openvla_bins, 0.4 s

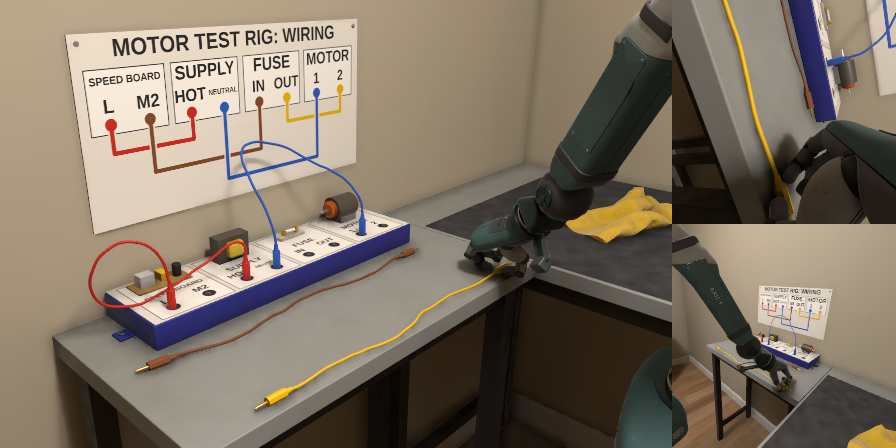R 279 82 1089, 29 66 69, -82 -21 54, 8, tips 17 31 106, 18 64 107, 6 43 74. Base. Camera 459, 0 -94 -35

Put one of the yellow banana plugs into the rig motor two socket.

128 128 128 128 128 128 9 128 129 128 129 127 127 128 128 128 128 128 128
